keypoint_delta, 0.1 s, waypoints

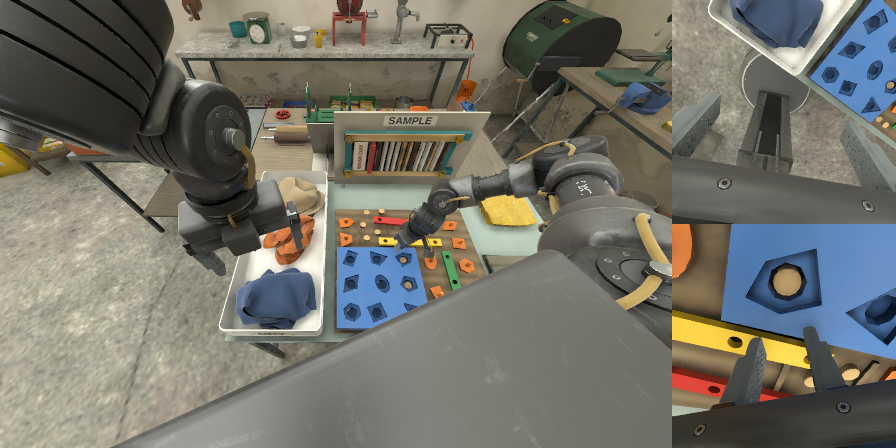R 246 718 424, -9 98 15, -87 0 -50, 35. L -118 309 167, 0 100 0, 93 0 38, 110. Camera 789, 0 81 59, 100 0 0

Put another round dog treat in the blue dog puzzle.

R476505607506499501497499499 L500500501499501499499501499
